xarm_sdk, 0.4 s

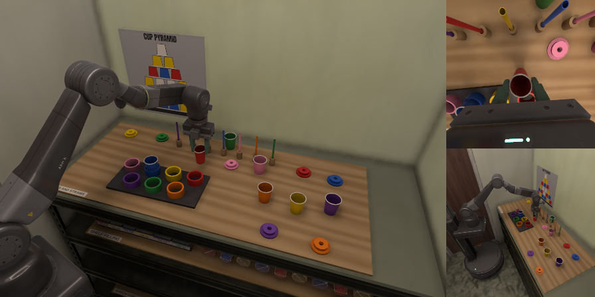R 736 -68 106, 0 0 -100, 29 -96 0, 46. Base. Camera 9 -699 826, 65 47 -60, 58 -82 -1
arm.set_servo_cartesian([736.5, -67.7, 105.8, -179.9, -0.2, 16.8])
arm.set_gripper_position(354)
base.move(0.0, 0.0, 0.0)

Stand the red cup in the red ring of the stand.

arm.set_servo_cartesian([669.1, -98.5, 118.8, -179.9, -0.2, 16.8])
arm.set_gripper_position(342)
